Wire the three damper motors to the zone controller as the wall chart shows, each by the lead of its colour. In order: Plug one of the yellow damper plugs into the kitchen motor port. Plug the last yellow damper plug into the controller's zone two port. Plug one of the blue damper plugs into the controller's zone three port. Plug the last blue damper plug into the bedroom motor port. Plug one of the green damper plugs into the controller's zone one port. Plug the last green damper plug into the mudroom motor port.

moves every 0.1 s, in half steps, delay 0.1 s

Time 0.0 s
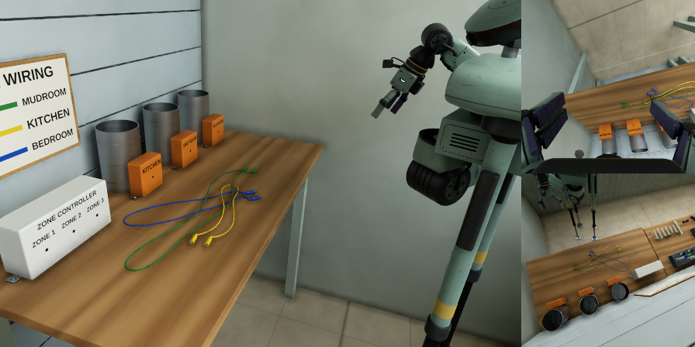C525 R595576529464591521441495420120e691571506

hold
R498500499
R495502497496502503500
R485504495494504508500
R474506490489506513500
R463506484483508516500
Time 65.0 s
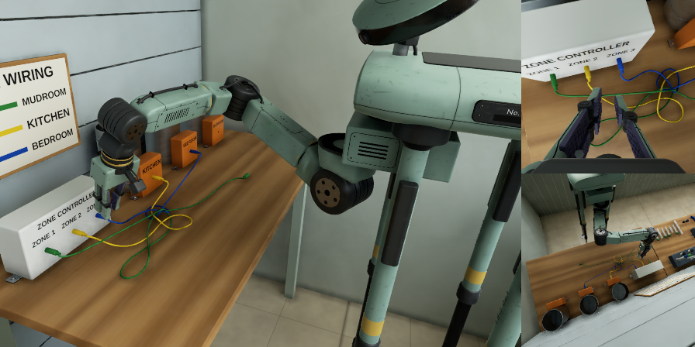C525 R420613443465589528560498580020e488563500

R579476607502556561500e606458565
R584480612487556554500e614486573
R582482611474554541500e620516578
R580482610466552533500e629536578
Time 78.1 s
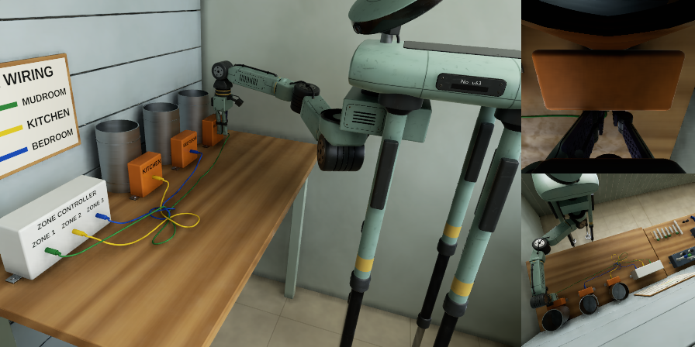C525 R466631631502600499533500594010e543583587

R503500499
R501500498
R501500498
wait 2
R500500500
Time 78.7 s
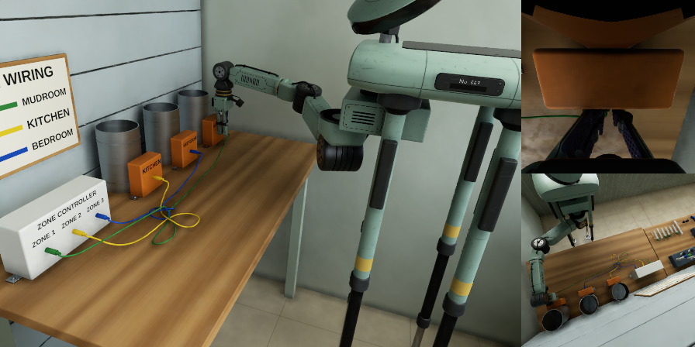C525 R466631631500600500533500594010e545583588

R498500499500500500510
hold
hold
hold
R502496501e498488499
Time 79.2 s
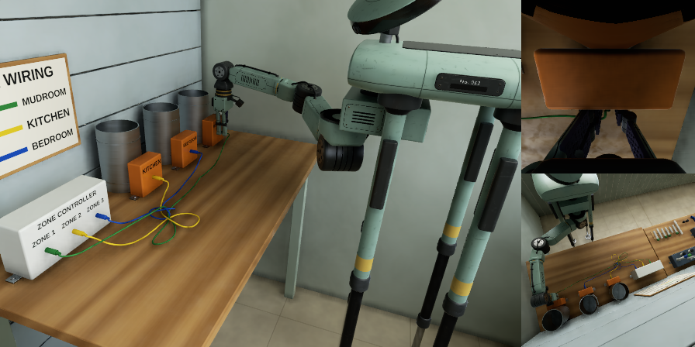C525 R466631631500600500533500594020e545583588

R505482498
R513462495500500500540
R529446490507500503540
R544440488516500508540
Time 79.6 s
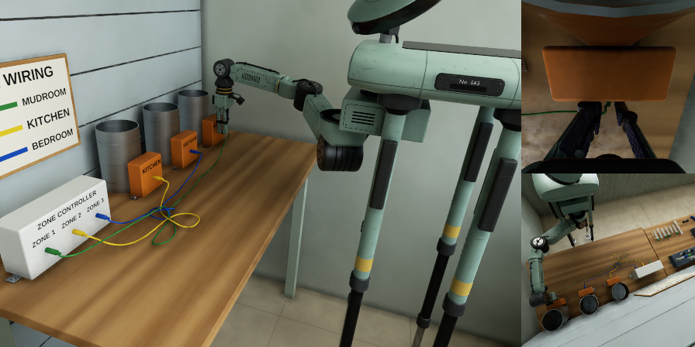C525 R467627630500600500533500594021e546580587

R550440489532500517540
R548444488545500526535e639468487
R546452487552500530500e643470476
R545456486554500531500e633482469
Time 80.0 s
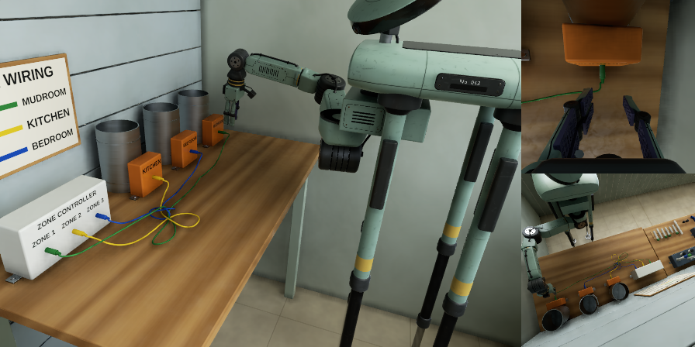C525 R477615628488597522534483592052e568573587

R543460485553498528500
R545462484548498525500
R544468483532498517500
R540476486517500511500
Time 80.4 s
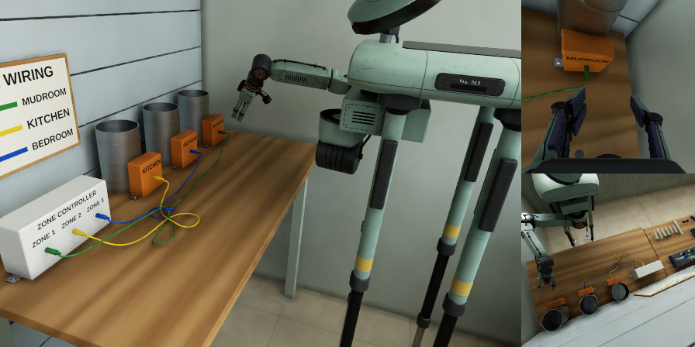C525 R486606625470577556540457581070e594571579

R521488493507500503500e530496484
R508496497502500501500
R500500500
hold
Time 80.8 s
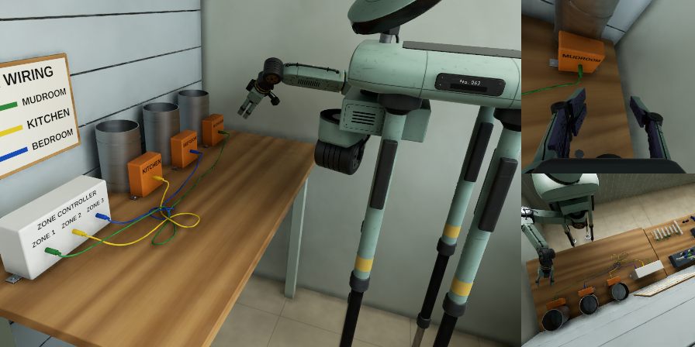C525 R492603623466570562542452577070e602571575

hold
hold
hold
hold
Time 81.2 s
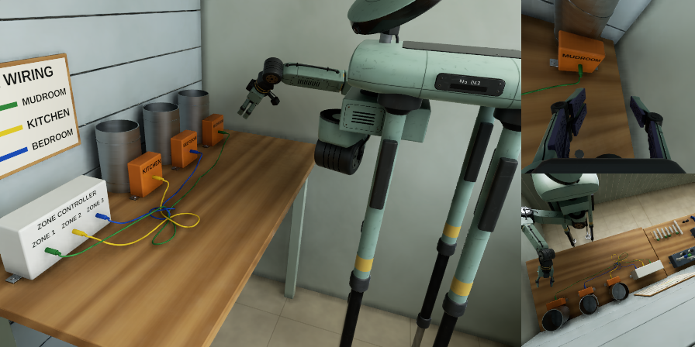C525 R492603623466571562542453577070e602571576

hold
hold
hold
hold
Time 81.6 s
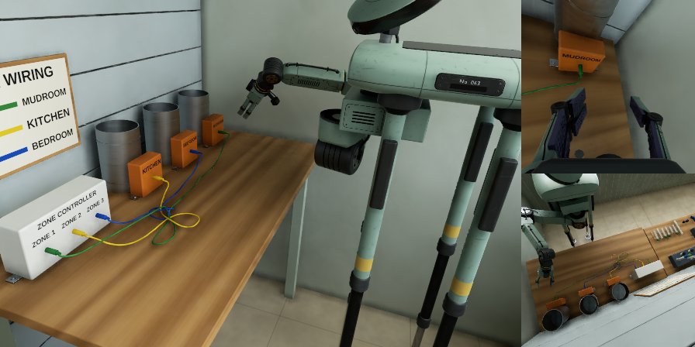C525 R492603623466571562542453577070e602571576

done
